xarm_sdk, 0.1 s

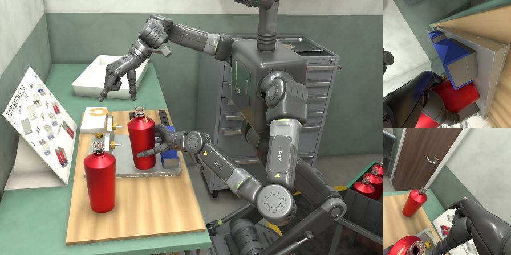R 522 84 286, 18 10 -98, 86 47 21, 72, tips 15 -12 123, 15 106 124, 6 44 74, -10 40 66, -22 39 59. L 452 75 98, 95 -13 -30, 14 99 3, 73, tips 16 0 125, 20 -92 128, 4 -83 126, -12 -89 122, -28 -93 108. Base. Camera 554 1194 762, -21 -86 -46, -98 21 5
right.set_servo_cartesian([522.0, 83.5, 285.6, 168.0, 0.1, 119.0])
right.set_gripper_position(638)
right.move_thumb(14.9, -12.2, 122.9)
right.move_index(15.2, 106.0, 123.6)
right.move_middle(6.4, 43.6, 74.1)
right.move_ring(-9.7, 40.1, 66.1)
right.move_little(-21.7, 38.9, 59.3)
left.set_servo_cartesian([451.5, 74.8, 97.8, 174.6, 72.5, 166.7])
left.set_gripper_position(645)
left.move_thumb(15.9, 0.1, 124.7)
left.move_index(20.2, -91.9, 127.9)
left.move_middle(4.0, -83.5, 125.5)
left.move_ring(-12.4, -88.6, 121.5)
left.move_little(-28.1, -92.6, 108.0)
base.move(0.0, 0.0, 0.0)

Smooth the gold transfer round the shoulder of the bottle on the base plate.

right.set_servo_cartesian([522.0, 83.6, 285.6, 168.0, 0.1, 118.9])
right.set_gripper_position(634)
right.move_thumb(14.5, -11.9, 123.4)
right.move_index(15.5, 106.4, 123.2)
right.move_middle(6.4, 43.7, 74.1)
right.move_ring(-9.7, 40.1, 66.2)
right.move_little(-21.5, 38.8, 59.3)
left.set_servo_cartesian([450.7, 74.4, 96.7, 174.2, 73.0, 166.3])
left.set_gripper_position(510)
left.move_thumb(17.9, -53.9, 115.8)
left.move_index(19.4, -66.9, 127.9)
left.move_middle(4.7, -66.7, 120.3)
left.move_ring(-12.4, -85.6, 121.5)
left.move_little(-27.3, -89.6, 109.0)
